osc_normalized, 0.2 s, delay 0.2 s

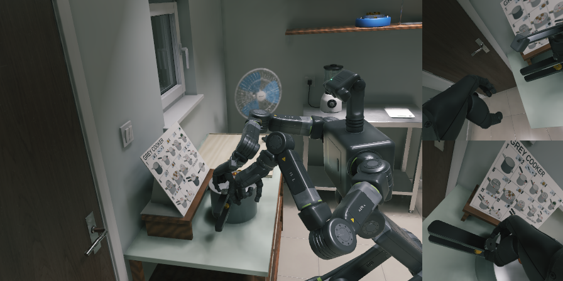R 533 23 203, 0 0 -100, 89 -46 0, 18, tips 15 23 125, 16 67 125, 6 45 63, -9 42 56, -22 42 51. L 460 261 303, -1 0 -100, -100 -3 1, 44, tips 15 -17 124, 24 -76 125, 6 -77 126, -10 -41 66, -21 -39 60. Base. Camera 545 1216 911, 2 -93 -38, -100 1 -7

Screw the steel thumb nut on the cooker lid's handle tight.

[-0.004, -0.002, 0.000, 0.005, 0.003, 0.647, 0.57, 0.000, 0.000, 0.000, 0.000, 0.011, 0.000, 0.000, -0.005, 0.024, -0.002, -0.010, 0.014, -0.004, 0.005, 0.008, -0.002, -0.002, 0.001, 0.000, 0.000, 0.000, 0.08, 0.000, 0.000, 0.000, 0.000, 0.000, 0.000, 0.000, 0.000, 0.000, 0.000, 0.000, 0.000, 0.000, 0.000, 0.000, 0.000, 0.000, 0.000]
